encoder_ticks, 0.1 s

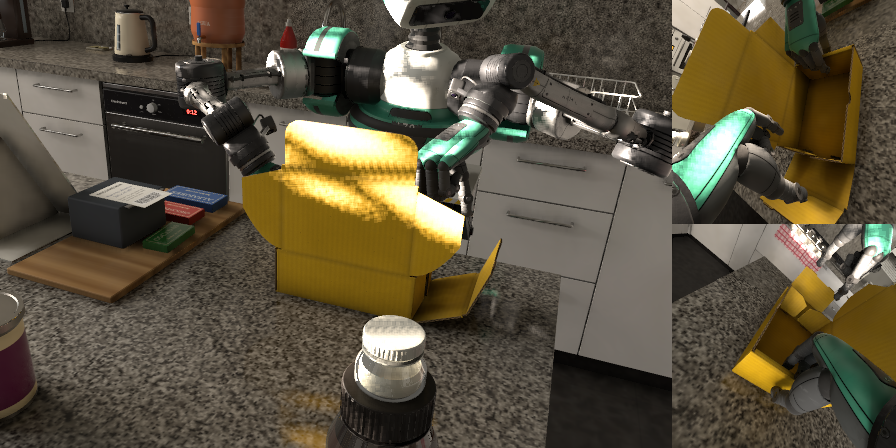R joints 95 41 -86 86 119 -64 -53, 527 -64 52, 1 7 -100, -2 100 7, 8, tips 15 30 124, 15 65 125, 6 43 71, -10 40 66, -22 39 60. L joints 88 54 -62 110 80 -78 3, 517 153 143, 8 15 -99, -68 73 6, 56, tips 15 2 125, 15 -94 126, 6 -44 74, -10 -40 66, -21 -39 59. Torso joints 228. Base. Camera 1342 289 474, -86 -31 -40, -36 93 5
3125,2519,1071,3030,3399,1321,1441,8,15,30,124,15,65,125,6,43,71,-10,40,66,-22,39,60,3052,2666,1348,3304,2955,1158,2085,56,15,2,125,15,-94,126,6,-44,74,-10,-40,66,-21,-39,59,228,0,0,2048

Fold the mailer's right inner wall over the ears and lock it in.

3119,2519,1067,3028,3398,1323,1438,4,15,34,124,16,61,125,6,43,74,-10,40,66,-21,39,60,3056,2674,1345,3340,2902,1140,2220,52,15,-3,125,15,-90,126,6,-44,73,-10,-40,65,-21,-39,58,227,0,0,2048
